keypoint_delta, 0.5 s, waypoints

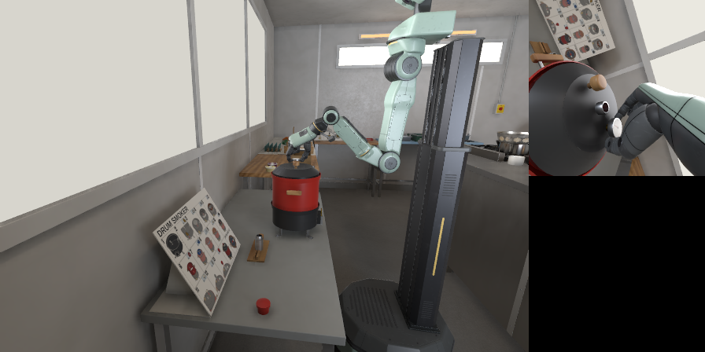R 153 249 1275, -8 88 47, -99 -1 -15, 25, tips 19 26 148, 20 86 150, 8 54 76, -13 51 68. Base. Camera 597, 0 25 97, 100 0 0

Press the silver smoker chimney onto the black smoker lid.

R500483499505501501494500500t501496501i500503500m500499513r500497511 B500500500
